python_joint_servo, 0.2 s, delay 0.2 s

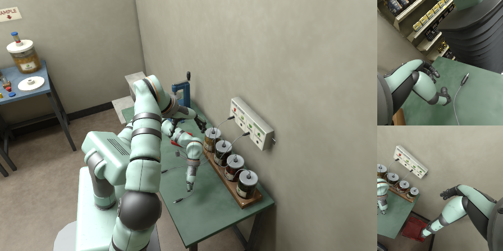R joints 168 35 -92 69 164 -120 109, 338 64 1395, 0 0 -100, 100 0 0, 81, tips 13 -10 103, 18 89 104, 3 90 105. L joints 56 76 -60 113 -84 76 100, 366 214 874, -18 3 -98, 17 98 -1, 17, tips 14 -18 90, 14 -60 91, 5 -36 63. Torso joints 224. Base. Camera 212 -526 1981, 16 71 -68, 97 -24 -2
right.servo_j([2.935, 0.609, -1.611, 1.204, 2.859, -2.095, 1.911])
right.gripper.move(0.081)
right.move_thumb(0.013, -0.010, 0.103)
right.move_index(0.018, 0.089, 0.104)
right.move_middle(0.003, 0.090, 0.105)
left.servo_j([0.980, 1.325, -1.043, 1.978, -1.465, 1.328, 1.738])
left.gripper.move(0.017)
left.move_thumb(0.014, -0.018, 0.090)
left.move_index(0.014, -0.060, 0.091)
left.move_middle(0.005, -0.036, 0.063)
torso.move(0.224)
base.move(0.000, 0.000, 0.000)

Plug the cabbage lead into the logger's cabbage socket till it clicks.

left.servo_j([0.794, 1.315, -1.046, 2.000, -1.487, 1.042, 2.087])
left.gripper.move(0.018)
